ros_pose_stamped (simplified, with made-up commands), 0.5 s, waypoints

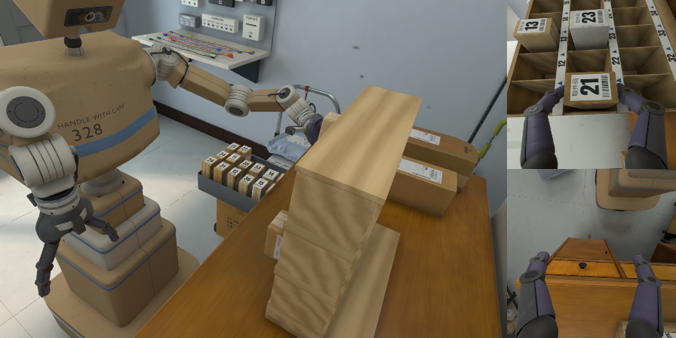R 349 -280 406, 0 0 -100, 0 100 0, 126, tips 0 -74 146, 0 74 147. L 670 228 526, 70 -71 0, 1 1 -100, 69, tips 0 42 146, 0 -43 147. Base. Camera 786 -456 915, -36 73 -58, 86 50 8
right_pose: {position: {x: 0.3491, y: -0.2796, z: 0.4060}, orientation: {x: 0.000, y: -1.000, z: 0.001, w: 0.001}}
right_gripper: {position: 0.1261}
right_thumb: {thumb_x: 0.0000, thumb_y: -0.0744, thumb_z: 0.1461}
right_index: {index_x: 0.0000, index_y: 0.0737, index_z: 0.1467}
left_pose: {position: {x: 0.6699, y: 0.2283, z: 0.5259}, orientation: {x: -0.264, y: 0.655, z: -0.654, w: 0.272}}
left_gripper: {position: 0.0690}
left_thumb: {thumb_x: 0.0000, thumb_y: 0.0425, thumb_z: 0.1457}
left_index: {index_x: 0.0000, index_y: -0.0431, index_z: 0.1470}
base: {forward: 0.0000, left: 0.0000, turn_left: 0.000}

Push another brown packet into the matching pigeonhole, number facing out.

right_pose: {position: {x: 0.3487, y: -0.2789, z: 0.4063}, orientation: {x: 0.000, y: -1.000, z: 0.000, w: 0.001}}
right_index: {index_x: 0.0000, index_y: 0.0736, index_z: 0.1467}
left_pose: {position: {x: 0.6663, y: 0.2290, z: 0.5256}, orientation: {x: -0.270, y: 0.656, z: -0.651, w: 0.271}}
left_gripper: {position: 0.0840}
left_thumb: {thumb_x: 0.0000, thumb_y: 0.0508, thumb_z: 0.1457}
left_index: {index_x: 0.0000, index_y: -0.0501, index_z: 0.1464}
base: {forward: 0.0007, left: -0.0001, turn_left: 0.000}
